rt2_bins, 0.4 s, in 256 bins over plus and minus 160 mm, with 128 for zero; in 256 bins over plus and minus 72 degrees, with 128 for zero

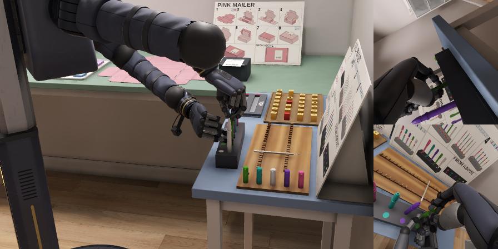R 423 -298 130, 1 1 -100, 70 -72 0, 1, tips 15 38 124, 24 54 125, 6 54 125, -10 43 56, -22 42 51. L 418 -296 67, 70 -66 -26, 68 73 0, 0, tips 17 -36 124, 20 -56 126, 6 -45 63, -10 -43 56, -22 -42 51. Base. Camera -205 -1308 615, 40 83 -39, 89 -45 -5

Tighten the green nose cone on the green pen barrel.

0 128 128 128 127 128 111 240 128 118 131 129 132 128 128 135 130 128 128 128 128 128 128 128 128 128 128 128 128 255 128 127 127 128 129 127 128 128 128 128 128 128 128 128 128 128 128 128
